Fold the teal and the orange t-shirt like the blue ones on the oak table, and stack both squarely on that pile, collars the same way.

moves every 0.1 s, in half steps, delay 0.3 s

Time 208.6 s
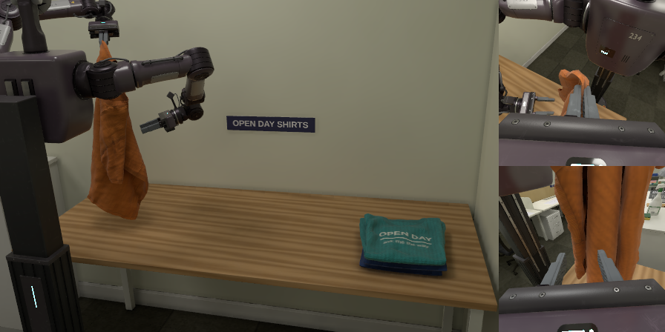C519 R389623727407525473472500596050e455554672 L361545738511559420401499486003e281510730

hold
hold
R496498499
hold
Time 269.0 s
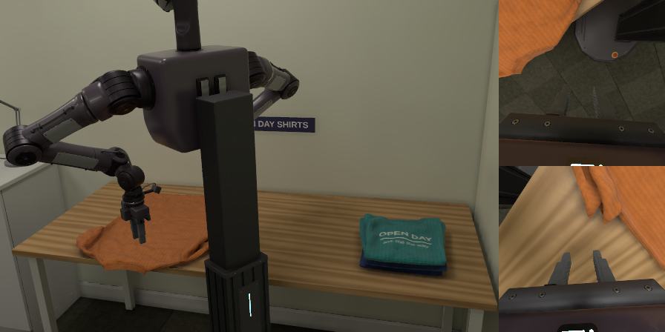C519 R475688685499600500449499586036e532583724 L404688621501600500564500423040e343593582

R498484553501536504500 L533486532500498500503
R501486552501534504500 L533486532e516514573
R501486552499534502500 L533484532e514502580
R501484552499536502500 L533484532500498500500e516494581
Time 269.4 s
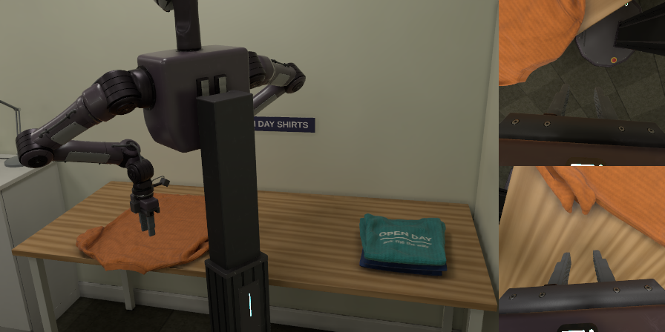C519 R475685695497600500471499596036e536579722 L410685628501600500565499424043e345598592

R498484553501536502500 L533486532500498500503e518490579
R500486554501536502500 L532486529500498500500e521486576
R499484551499534502500 L532486529e522480572
R499484549499534502500 L532486529e525478569
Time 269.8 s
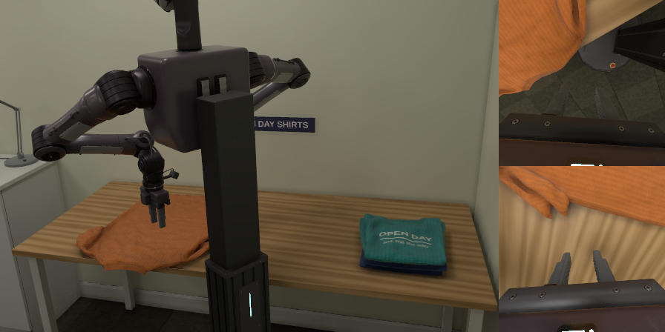C519 R475682708495600501498499600036e541574721 L417682636500600500566499425046e349599608

R499484551501536502500 L532484529500498500503e528476565
R501484552501536502500 L532484529e528472564
R499484551501536502500 L531486531e530470560
R499484551501534502500 L530486529500498500500e529470553
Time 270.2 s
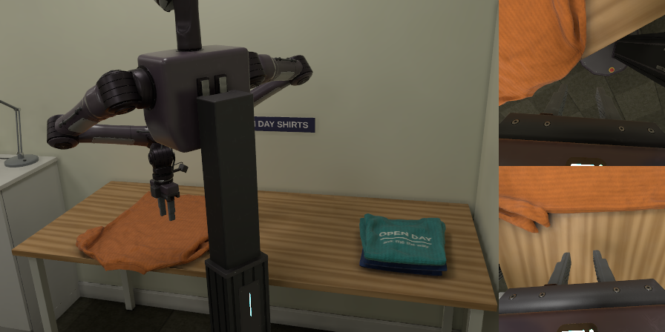C519 R474679720494600502525499597036e543571720 L424679643500600500566500425049e354595625

R497484551501534502500 L528484528e528466549
R498484547503536503500 L524484525e525462544
R496482545505534503500 L521484522502498501500e523462539
R498482547508534502500 L520484520e524462535
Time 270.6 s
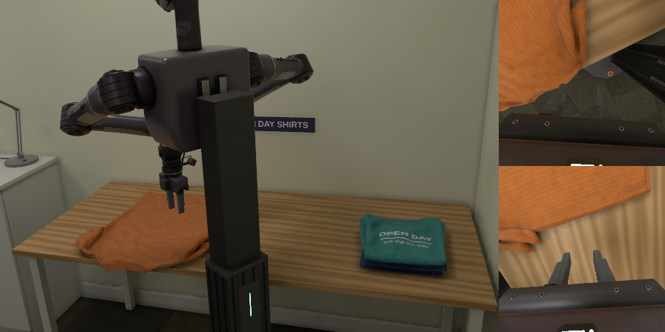C519 R474676732493600505550500586036e544570720 L431676650500600499568500426049e361589638

R498482545508536502500 L520484520501498498500e525458531
R496482545506536502500 L519484522e525456530
R496482547506534502500 L520484524500498500500e528464528
R498484547506534502500 L521484522e525478521
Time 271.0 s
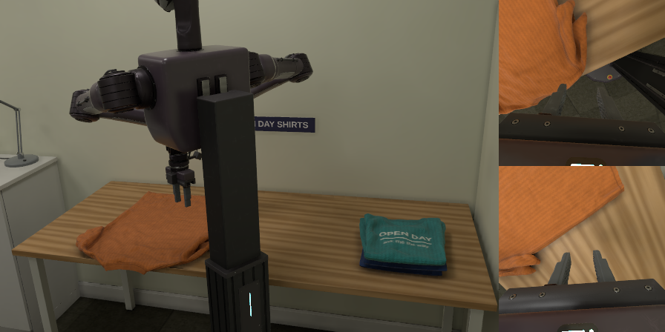C519 R474673743493599511572498569036e543569720 L436673656500600500568500427049e367581647

R500484546506534502500 L519484522500498500500e521484516
R498482545508534502500 L520482520e523478516
R498482545508534502500 L521482520502498501500e524470519
R498482545506536502500 L521484522502498501500e524474517
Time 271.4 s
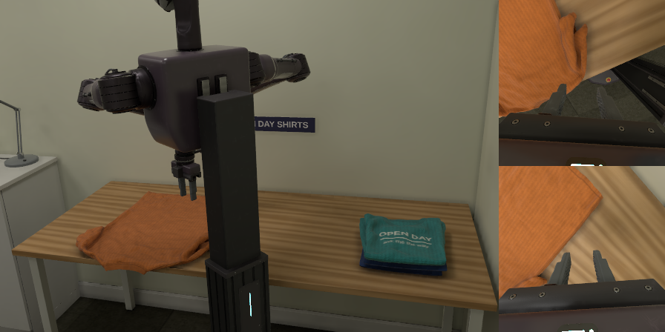C519 R473669754495599516588497547036e541569721 L440669662500600500569500428049e373573653

R499482543506536502500 L519486522500498500500
R498482545506534502500 L519484522
R496482545506534502500 L519482522500498500500
R498482545508536502500 L519484522
